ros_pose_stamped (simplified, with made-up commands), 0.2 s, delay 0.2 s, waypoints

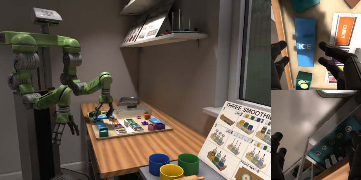R 399 -231 37, 0 0 -100, 0 100 0, 126, tips 18 -74 147, 18 74 147, -18 74 147, -18 -74 147. L 443 96 83, -3 -2 -100, 71 71 -4, 62, tips 18 13 146, 18 -66 146, -18 -66 146, -18 13 147. Base. Camera 1238 -1053 480, -44 89 -16, 90 44 -1
right_pose: {position: {x: 0.3992, y: -0.2307, z: 0.0368}, orientation: {x: 0.000, y: -1.000, z: 0.000, w: 0.001}}
right_gripper: {position: 0.1261}
right_thumb: {thumb_x: 0.0184, thumb_y: -0.0739, thumb_z: 0.1467}
right_index: {index_x: 0.0184, index_y: 0.0737, index_z: 0.1467}
right_middle: {middle_x: -0.0184, middle_y: 0.0737, middle_z: 0.1467}
right_ring: {ring_x: -0.0184, ring_y: -0.0737, ring_z: 0.1467}
left_pose: {position: {x: 0.4426, y: 0.0962, z: 0.0826}, orientation: {x: -0.382, y: -0.924, z: 0.016, w: 0.008}}
left_gripper: {position: 0.0623}
left_thumb: {thumb_x: 0.0184, thumb_y: 0.0128, thumb_z: 0.1464}
left_index: {index_x: 0.0184, index_y: -0.0655, index_z: 0.1463}
left_middle: {middle_x: -0.0184, middle_y: -0.0655, middle_z: 0.1463}
left_ring: {ring_x: -0.0184, ring_y: 0.0135, ring_z: 0.1465}
base: {forward: 0.0000, left: 0.0000, turn_left: 0.000}

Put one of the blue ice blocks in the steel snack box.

right_pose: {position: {x: 0.3994, y: -0.2309, z: 0.0363}, orientation: {x: 0.000, y: -1.000, z: 0.000, w: 0.000}}
left_pose: {position: {x: 0.4447, y: 0.0833, z: 0.0211}, orientation: {x: -0.381, y: -0.924, z: 0.016, w: 0.006}}
left_gripper: {position: 0.0622}
left_thumb: {thumb_x: 0.0184, thumb_y: 0.0126, thumb_z: 0.1464}
left_index: {index_x: 0.0184, index_y: -0.0655, index_z: 0.1461}
left_middle: {middle_x: -0.0184, middle_y: -0.0655, middle_z: 0.1461}
left_ring: {ring_x: -0.0184, ring_y: 0.0140, ring_z: 0.1471}
base: {forward: 0.0001, left: 0.0000, turn_left: 0.000}
